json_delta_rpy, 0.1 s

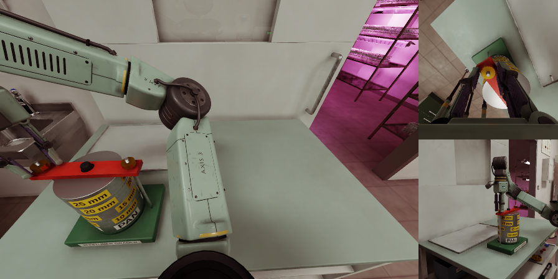R 465 345 253, 0 0 -100, 84 -55 0, 36. Base. Head -3 40. Camera 241 -4 489, 76 -4 -64, -5 -100 0

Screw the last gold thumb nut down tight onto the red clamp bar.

{"arm": {"rotation": {"roll": 0.0, "pitch": 0.0, "yaw": 9.2}}}
